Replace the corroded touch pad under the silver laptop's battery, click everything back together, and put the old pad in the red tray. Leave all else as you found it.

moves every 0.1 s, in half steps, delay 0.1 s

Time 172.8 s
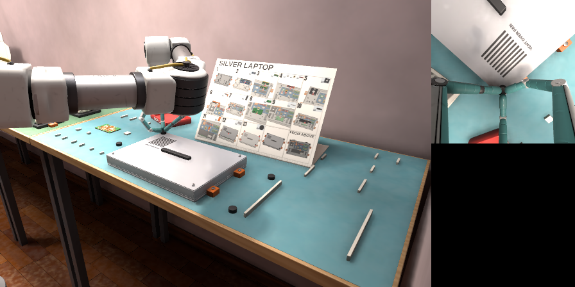C523 R455602499500600500407500538008t500490666i509505667m491505667e481540414

R498528499t500499503
R498528501t500498502m500500501
Rt500502500i496498499m505498499
R496526499t500505498i491495496m509495496
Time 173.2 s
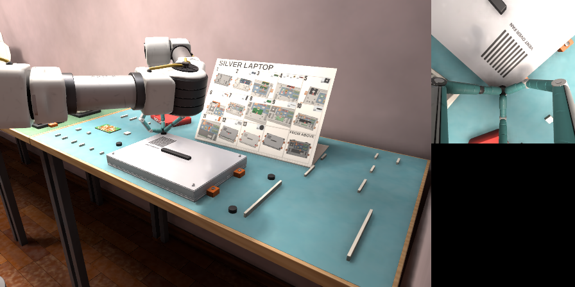C523 R455602499500600501407500538007t500490664i509505665m491505665e480541414

Rt500510496i487493493m513493493
Rt500508496i488493494m511494494
Rt500505499i491495497m509496497
R498514499t500502501i493497499m507498499
R495506497t500495503i501501502m499502502
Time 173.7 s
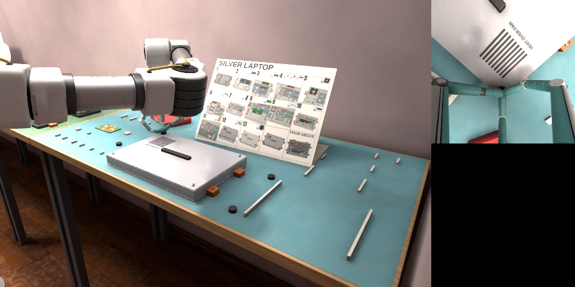C523 R454603499500600501407500537000t500495661i506502662m494501662e480541414

R483492498498498501500t500487506i510507505m490507505
R464474497500490500500t500484506i513509505m487509505
R439464495500476500500t500484506i514509505m487509505
R417466493500458500500t500490503i506504501
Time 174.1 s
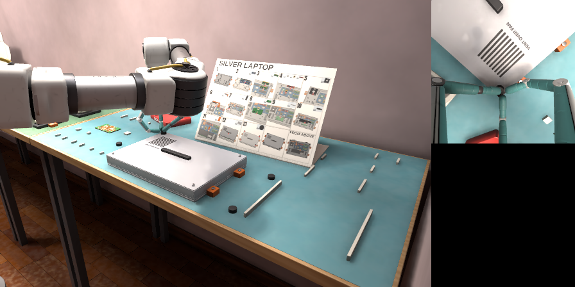C523 R451601499500600500406500535023t500481667i516509667m484508667e480540416

R403476492500442500500t500498500i501501500m498501500
R397488494500428500500t500502500
R397496492500424500500i499499500m501499500
R397504492500426500500t500502500m501500500
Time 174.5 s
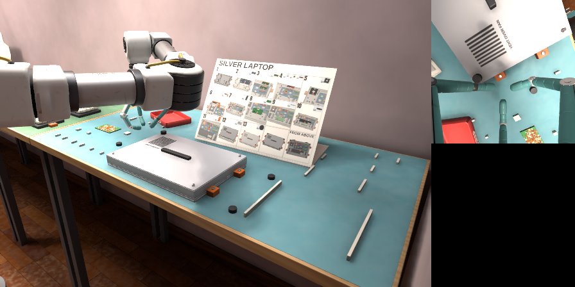C523 R435597498500600500400500500031t500478668i519511668m481511667e477539422

R405518492500438500500
R418534495500454500500
R437548496500470500500
R458552497e488522511
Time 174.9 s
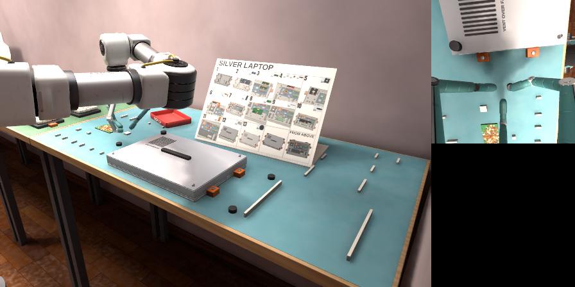C523 R420601497500600500406500465030t500479668i519511668m481511668e472542427

R477544498
R487530499
R496516499
R498506499
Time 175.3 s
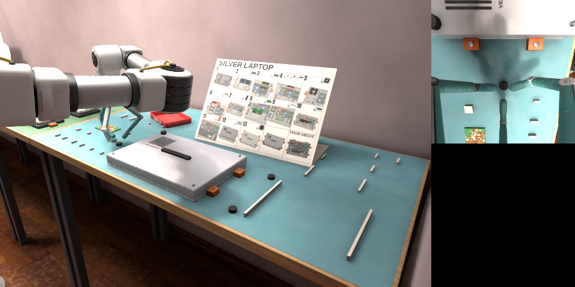C523 R416609496500600500408500461030t500479668i519511668m481511668e471544428

hold
hold
hold
R501500496
R502504493
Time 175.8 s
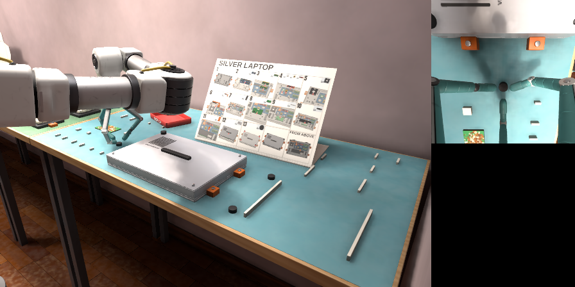C523 R416609496500600500408500461030t500479668i519511668m481511668e472544427

R504512493
R503518495
R501518498
R498516499
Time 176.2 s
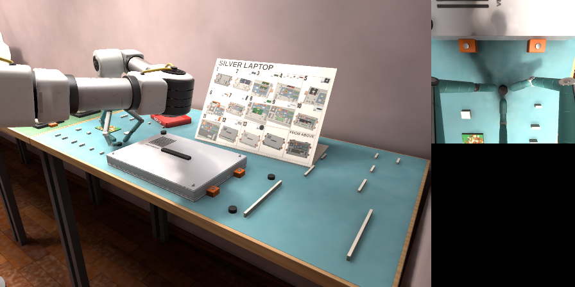C523 R417612495500600500408500461030t500479668i519511668m481511668e472546426

hold
hold
hold
Rt500505500i496497500m504497500
hold
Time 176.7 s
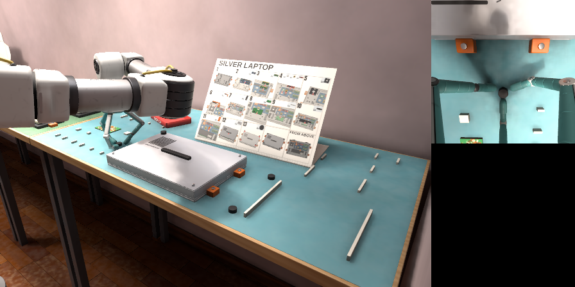C523 R417613495500600501408500461029t500479667i518511668m482511668e472546426

Ri496498500m504497500
Rt500504501i495498500m505498500
Rt500504501m505498500
Rt500504501i499500500m501500500
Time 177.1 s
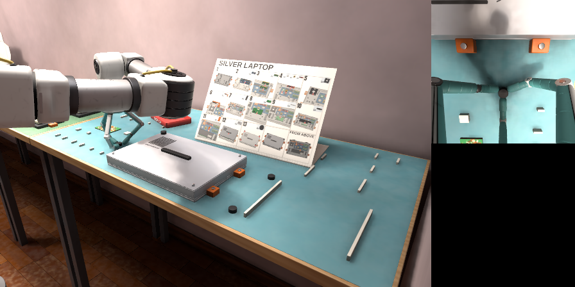C523 R417613495500600501408500461018t500485667i513508668m487508668e472546426

Rt500501499i498498498m502498498
Rt500503497i494496496m506496496
Rt500506496i491494494m509494494
Ri491496496
